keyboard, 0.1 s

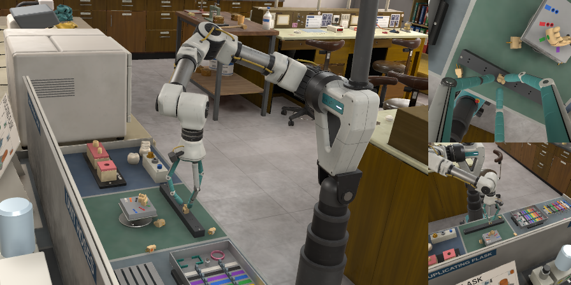R -22 723 1260, -1 100 0, -42 0 91, 23, tips 0 -18 199, 16 9 200, -16 9 199. Base. Camera 784, 3 39 92, 100 -8 0

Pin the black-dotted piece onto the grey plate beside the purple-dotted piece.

> f5
